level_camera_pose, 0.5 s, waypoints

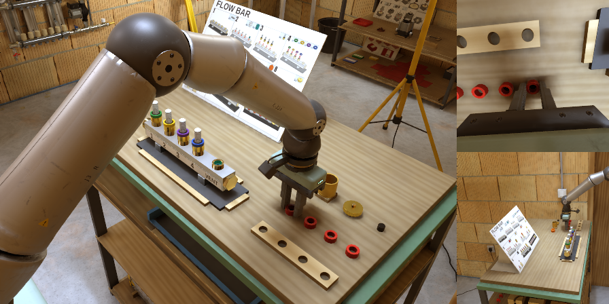R 149 628 654, 0 100 0, -68 0 73, 25. Base. Camera 668, 1 59 80, 100 -2 0
R537657413500600500432500573025 B500500500

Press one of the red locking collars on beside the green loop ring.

R529640420500600500432500573001
